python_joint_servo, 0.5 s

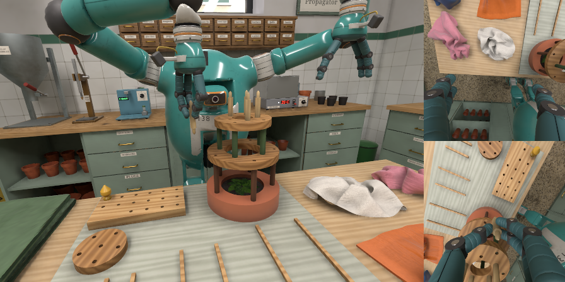R joints 109 56 -77 102 -69 93 44, 421 -109 1086, -5 0 -100, -90 -43 4, 3, tips 0 -10 145, 12 10 147, -12 11 147. L joints 98 92 -60 110 -66 106 -45, 370 337 1157, 0 0 -100, 0 -100 0, 126, tips 0 75 145, 12 -74 147, -12 -74 147. Torso joints 480. Base. Camera 900 -151 1160, -94 17 -30, 19 98 -4
right.servo_j([1.906, 0.976, -1.340, 1.777, -1.198, 1.616, 0.772])
right.gripper.move(0.003)
right.move_thumb(0.000, -0.010, 0.145)
right.move_index(0.012, 0.010, 0.147)
right.move_middle(-0.012, 0.011, 0.147)
left.servo_j([1.719, 1.610, -1.051, 1.923, -1.147, 1.855, -0.777])
left.gripper.move(0.126)
left.move_thumb(0.000, 0.075, 0.145)
left.move_index(0.012, -0.074, 0.147)
left.move_middle(-0.012, -0.074, 0.147)
torso.move(0.480)
base.move(0.000, 0.000, 0.000)

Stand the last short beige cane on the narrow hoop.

right.servo_j([2.059, 0.727, -1.300, 1.525, -1.118, 1.715, 0.796])
right.gripper.move(0.000)
right.move_thumb(0.000, -0.007, 0.144)
right.move_index(0.012, 0.007, 0.146)
right.move_middle(-0.012, 0.009, 0.145)
